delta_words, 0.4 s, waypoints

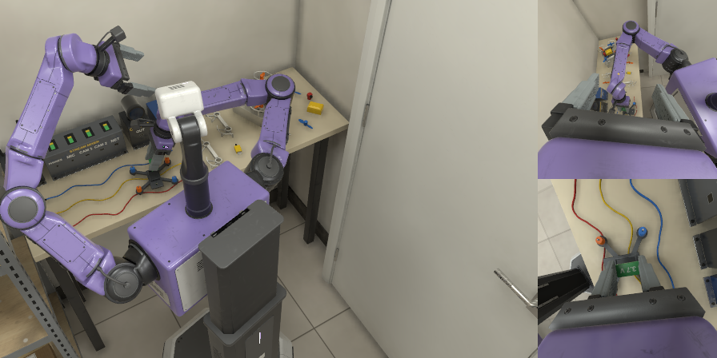R -349 1240 1154, -39 91 -15, -37 0 93, 39. L -292 806 1043, 59 63 51, 35 37 -86, 94. Base. Camera 1318, 1 75 66, 100 -2 0

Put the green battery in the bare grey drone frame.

R left 5 down 4 near 7 ccw 1 close 10 L right 0 B500500500
